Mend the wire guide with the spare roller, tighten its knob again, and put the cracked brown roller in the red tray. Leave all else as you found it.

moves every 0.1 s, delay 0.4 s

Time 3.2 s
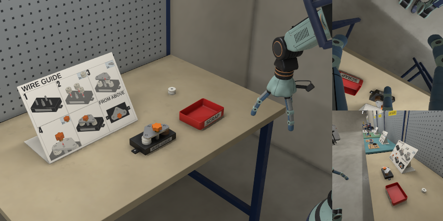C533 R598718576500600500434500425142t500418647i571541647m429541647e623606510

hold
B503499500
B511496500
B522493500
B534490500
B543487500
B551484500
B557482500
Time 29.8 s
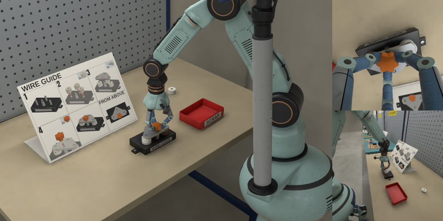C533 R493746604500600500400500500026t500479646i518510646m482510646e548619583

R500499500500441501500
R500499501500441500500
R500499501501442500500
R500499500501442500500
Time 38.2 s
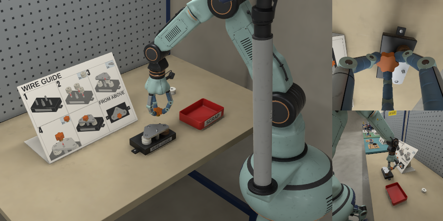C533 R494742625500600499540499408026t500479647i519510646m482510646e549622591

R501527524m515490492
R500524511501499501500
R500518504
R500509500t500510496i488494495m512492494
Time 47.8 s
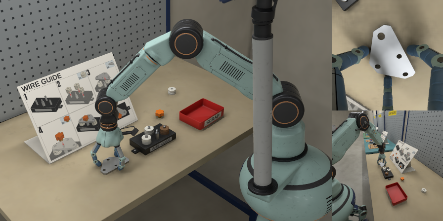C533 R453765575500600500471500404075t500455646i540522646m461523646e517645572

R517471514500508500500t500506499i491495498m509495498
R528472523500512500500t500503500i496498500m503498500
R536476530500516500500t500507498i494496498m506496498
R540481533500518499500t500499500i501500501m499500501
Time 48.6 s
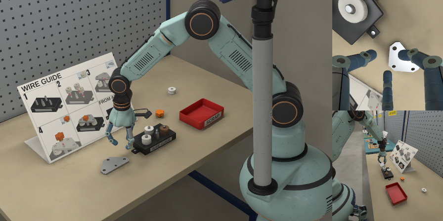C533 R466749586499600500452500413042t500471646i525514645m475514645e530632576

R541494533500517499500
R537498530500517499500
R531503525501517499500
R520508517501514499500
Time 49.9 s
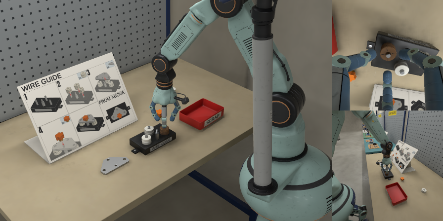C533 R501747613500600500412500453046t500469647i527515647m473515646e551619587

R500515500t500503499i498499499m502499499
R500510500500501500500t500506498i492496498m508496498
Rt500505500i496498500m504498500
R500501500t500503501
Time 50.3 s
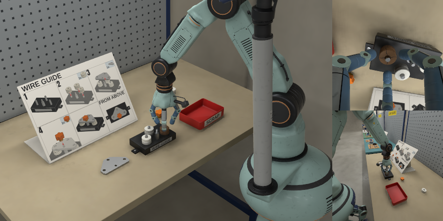C533 R501751613500600500412500453046t500469647i527515647m473515646e548621588

R500500500t500499501i501501501m499501501
Rt500503498i494497498m505497498
Rt500508496i489494495m511494495
Rt500511495i486492493m514492493
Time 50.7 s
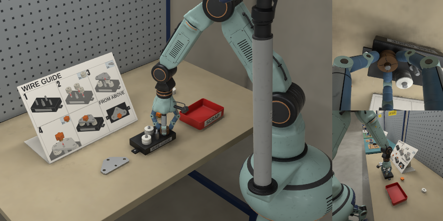C533 R501756613500600500412500453033t500475646i521512646m479512646e546623590

R500499500
R500495500t500509496
R500490500i488493494
R500481500
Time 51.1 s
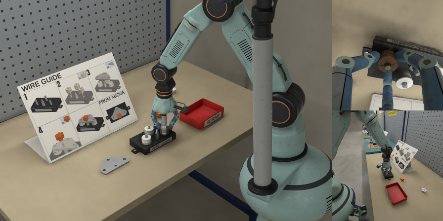C533 R501756613500600500412500453030t500477646i520512646m480512646e546623590

R500474503
R502474518
R503480536
R505492548
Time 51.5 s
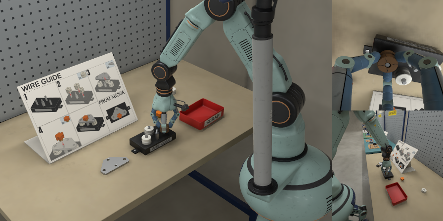C533 R501753613500600500412500453030t500477645i520511645m480511645e547622589

R505501554
R505507556
R505509554
R506511554
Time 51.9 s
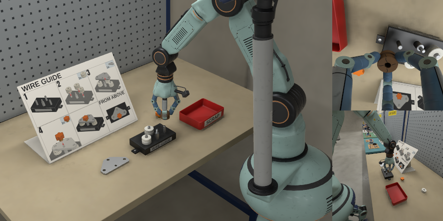C533 R501744620500600500412500453030t500477645i520511645m480511645e552619589

R506512555
R505514554
R505516551
R504518544
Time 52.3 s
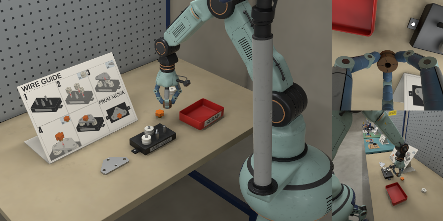C533 R504746646500600499412500453030t500477645i520511645m480511645e551625600

R504520536
R502519521
R500517509
R500509503
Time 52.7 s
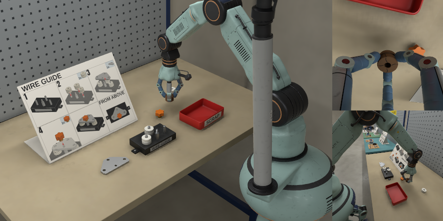C533 R506753669500600499412500453030t500477645i520511645m480511645e549636614

R500503501
R500500500501500500500
R500500499
hold
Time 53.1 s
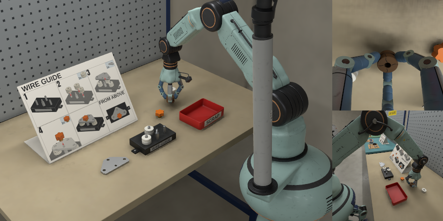C533 R507760677500600499412500453030t500477645i520511645m480511645e547644621

R500501500
R500505500
R500510500
R500510500
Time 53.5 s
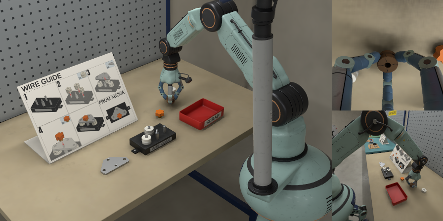C533 R507760677500600500412500453030t500477645i520511645m480511645e547645621

R500506500t500507498i491495496m509494496
R500502500t500502499i497498499m503498499
Rt500499500i501501500m499501500
R500501500t500497500i503502500m497502500
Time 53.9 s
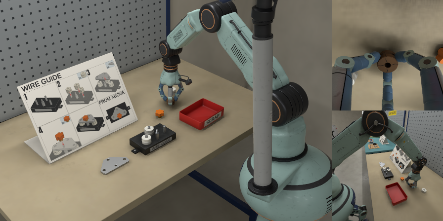C533 R507763677500600500412500453030t500477645i520511645m480511645e547646622

Rt500496500i504502500m497502500
Rm497502500
Rt500497500i503502500m497502500
Ri502502501m497502501
Rt500498501i502501501
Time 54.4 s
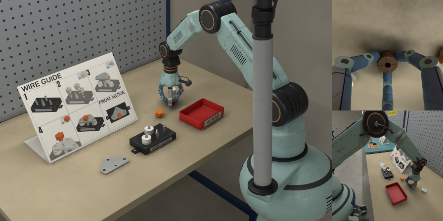C533 R507764677500600500412500453034t500475646i521512646m479512646e546647622

hold
hold
Rt500499500i501501500
hold
R500498500
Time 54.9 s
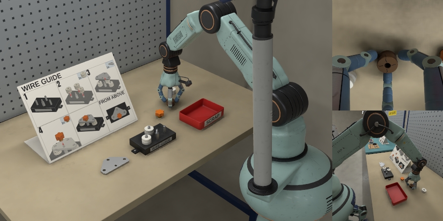C533 R507764677500600500412500453045t500469647i526515647m474515647e546647623

R500492500
R500484502
R501477510
R502475522500499500500
R503481537m499500500
R503490546
R504498546
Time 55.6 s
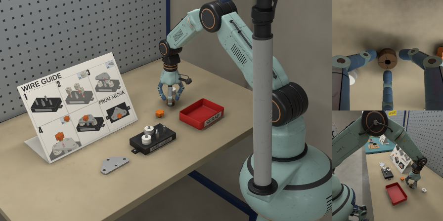C533 R507761677500600500412500453046t500469647i527516647m474515647e547645622

R504502539
R502506527
R501509515
R500507506
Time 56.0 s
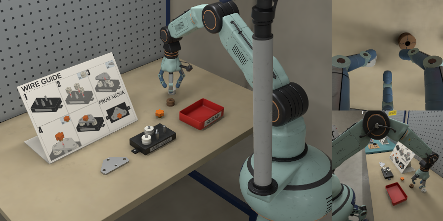C533 R508752692500600500412500453046t500469647i527516647m473515647e549650627

hold
R500500500
hold
R500501500
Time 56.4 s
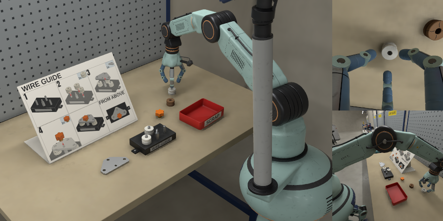C533 R509754704500600500412500453046t500469647i527516647m473515647e549661634

R500505497
R500510494
R499515494
R499518497t500506500i495497500m505497500
R500515499t500502500i498499500m502499500
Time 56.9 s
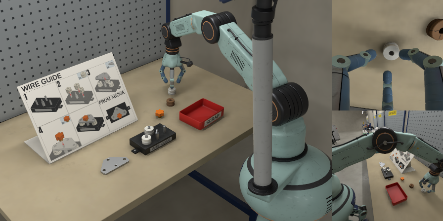C533 R509755705500600500412500453046t500469647i527516647m473515647e549662634

R500510500t500505499i493496498m507496498
R500505500t500505500i496497500m505498500
hold
Rt500499500i501501500m499501500
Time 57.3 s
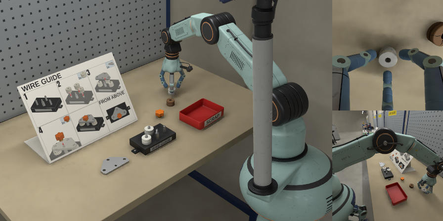C533 R509760702500600500412500453046t500469647i527516647m473515647e548663634

Rt500503498i495497497m505497497
Rt500508497i489494495m511493495
Rt500511496i486492494m514492494
R500499500
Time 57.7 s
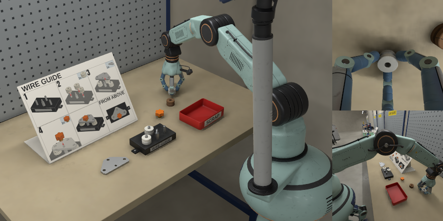C533 R509764702500600500412500453033t500475647i522512647m479512647e548664635

R500494499
R500488497t500510496i488493495
R499482491
R498478482
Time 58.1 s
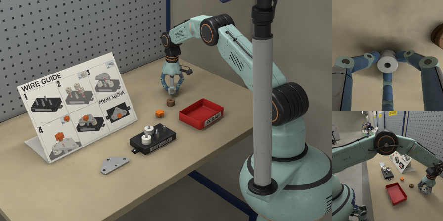C533 R509764702500600500412500453030t500476646i520512645m480511645e548664635

R497478469
R497479458
R496482452
R495485450
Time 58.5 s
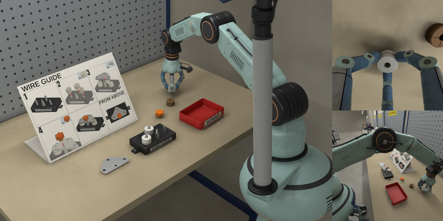C533 R509759701500600500412500453030t500476646i520511645m480511645e549660633

R495488450
R495489449
R495490448
R495491449
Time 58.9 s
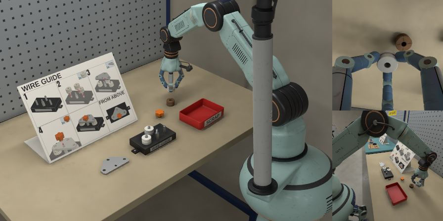C533 R508751684500600501412500453030t500476646i520511645m480511645e549643622

R495492449
R495493448
R495494449
R495495448
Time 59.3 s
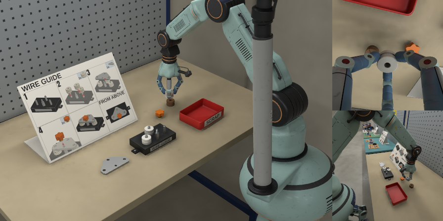C533 R505746662500600501412500453030t500476646i520511645m480511645e550631609

R495497449
R495499450
R496503456
R497507464
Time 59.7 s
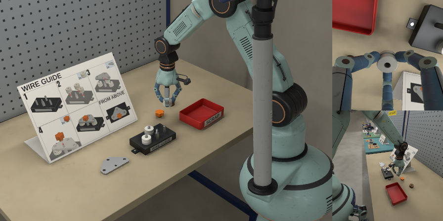C533 R503743640500600501412501453030t500476646i520511645m480511645e552622597

R498510478
R498511490
R500508497
R500503499499500500500
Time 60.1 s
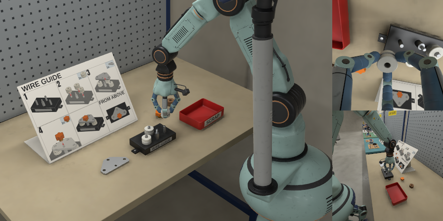C533 R502742621500600501412501453030t500476646i520511645m480511645e553618588

hold
hold
Ri489492495m513494495
hold
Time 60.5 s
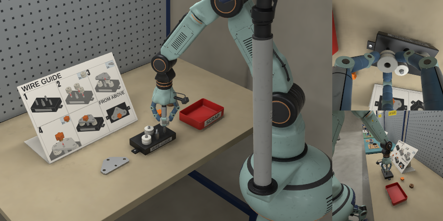C533 R501747613500600501412501453030t500476646i520511645m480511645e551619587

R500500501
hold
hold
hold
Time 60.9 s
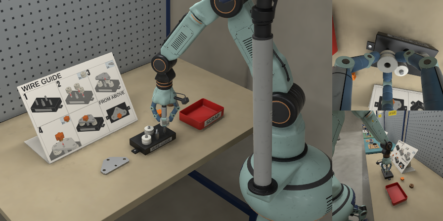C533 R501747613500600500412500453030t500476646i520511645m480511645e551619587

R499502500
R498503499500501501500
R499504499
R500505500500500500500
R500506500i487493494
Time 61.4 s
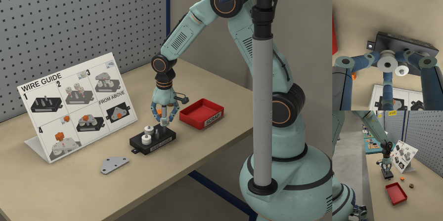C533 R501747613500600500412500453030t500476646i521511646m481511646e551619587

R500506500
R500509500
R500512500
R500513500
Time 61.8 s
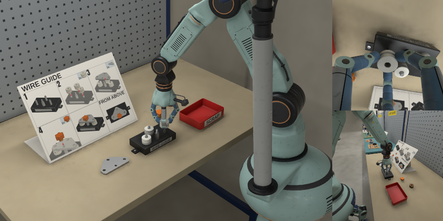C533 R500749613500600500412500453030t500476646i521511646m481511646e550620587

R500512500
R500509500
R500507500
hold
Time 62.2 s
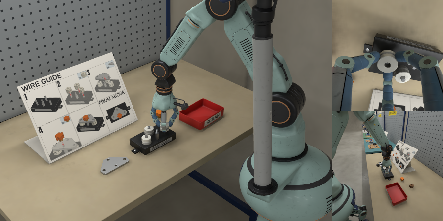C533 R500753613500600500412500453030t500476646i520511646m481511646e548621589

hold
Rt500507497i490494496m509495496
Rt500503499i497498499m503498499
Rt500499500i501500500m499501500
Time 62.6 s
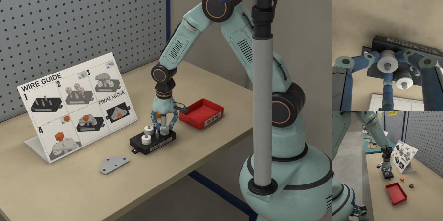C533 R500757613500600500412500453030t500477646i520511646m481511646e545623590

Rt500497500i503502500m497502500
Rt500495500i504502500m496502500
hold
Ri502502500m496502500
Rt500498500i502502500
Rt500499501i502501501
Rt500499501m499501501
hold
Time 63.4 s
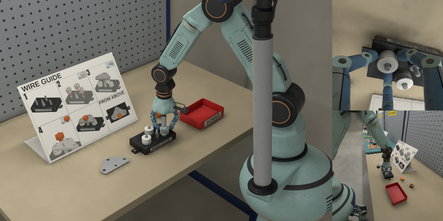C533 R500757613500600500412500453040t500471646i524513646m477514646e545624590

Rm499500500
hold
R500499500
R500491500
R499482499t500494500i505503500m495503501
R494474495t500485500i513508500m487508501
R487471489500499500500t500486500m488507500
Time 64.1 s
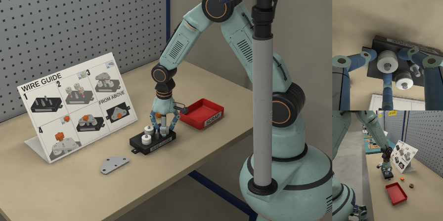C533 R500757613500600500412500453046t500469647i527515647m473515646e545624590

R474479479500495499500
R462490470500491499500
R456500465500485500500
R456504465499481501500
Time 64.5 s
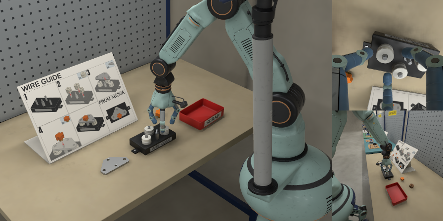C533 R499748611499600500412500453064t500459647i535520647m466520647e549620587

R458507465499480500500
R457509465500480500500
R457511465500479501500
R459512466499479501500
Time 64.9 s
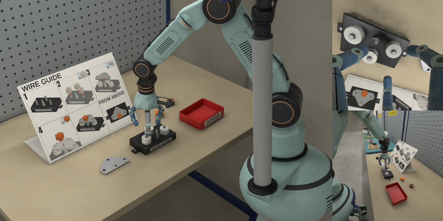C533 R483745599500600501421501439075t500454647i540523647m460523646e544621582

R465514471499480501500
R471517476500480501500
R481517485500483501500
R490514493500488501500
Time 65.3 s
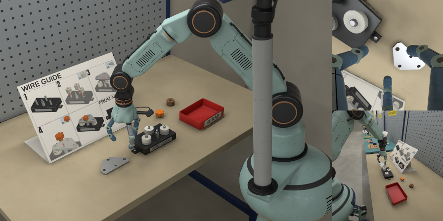C533 R464749584501600501444501417076t500454647i540523647m460523646e531630576

R496508497500494501500
hold
hold
hold
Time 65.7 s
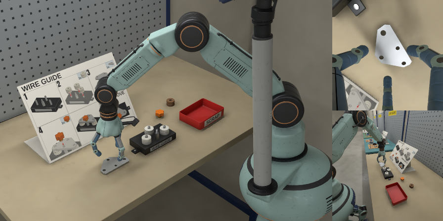C533 R453756575501600500468501405076t500454647i540523647m460523646e522640572

R500505500499500500500
R500511500
R500516500
R501517500
R501514500
